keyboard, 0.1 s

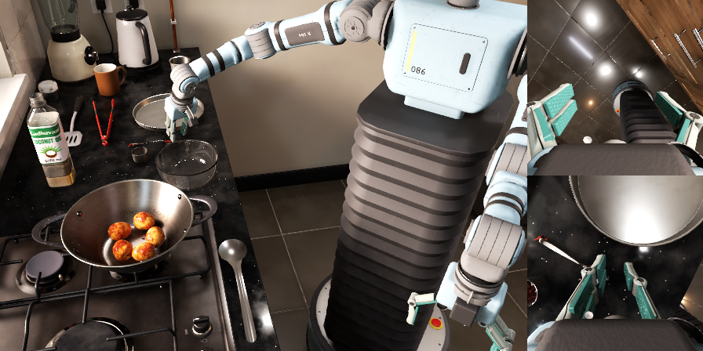R -257 764 1223, -22 93 30, 81 0 58, 30. L 320 676 443, 0 100 0, -84 0 54, 120. Camera 793, 1 61 80, 100 -1 0

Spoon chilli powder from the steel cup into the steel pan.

R> d5 s2 e2
